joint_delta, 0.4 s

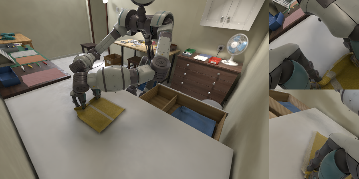R joints 71 23 -53 88 82 -70 -50, 684 79 176, -2 14 -99, -8 99 14, 0, tips 20 43 153, 33 60 154, 5 63 154. L joints 90 31 -72 70 94 -65 -56, 820 92 175, 0 7 -100, -8 99 7, 0, tips 23 -40 153, 33 -60 154, 6 -58 153. Torso joints 451. Base. Camera 1072 745 736, -65 -52 -55, -65 75 5

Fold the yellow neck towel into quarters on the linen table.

R515497488509480485529500t505527491i495484493m501491496 L500510510512508498500500t501473491i495516492m501506497 B500500500
